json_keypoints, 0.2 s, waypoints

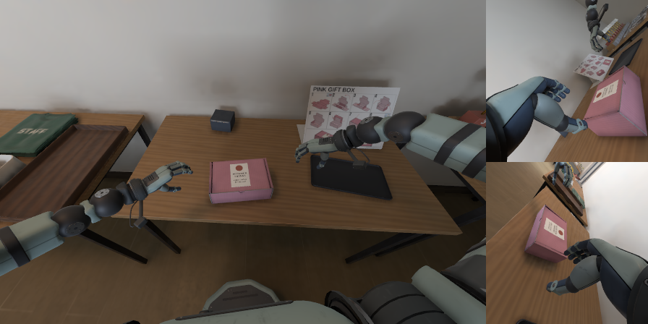R 483 -277 1004, 4 8 -100, 47 88 9, 60, tips 12 3 105, 18 75 105, 4 76 105, -11 76 102. L 472 149 987, 38 -55 -74, -42 62 -67, 60, tips 13 -3 104, 18 -76 105, 3 -75 105, -11 -76 102. Base. Camera 131 -9 1454, 64 -7 -76, -11 -99 0
{"right": {"points": [478.1, -286.7, 1123.4, 464.5, -312.1, 1000.2, 501.9, -242.1, 1007.5], "thumb": [12.1, 3.2, 104.8], "index": [18.0, 75.2, 105.4], "middle": [3.7, 75.9, 105.0], "ring": [-10.6, 76.1, 101.9]}, "left": {"points": [426.2, 215.4, 1075.9, 455.2, 174.1, 960.0, 488.5, 124.8, 1013.4], "thumb": [12.6, -2.8, 104.5], "index": [17.6, -75.5, 105.4], "middle": [3.0, -75.1, 105.4], "ring": [-10.6, -75.6, 102.3]}, "base": [0.0, 0.0, 0.000]}

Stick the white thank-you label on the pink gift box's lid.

{"done": true}
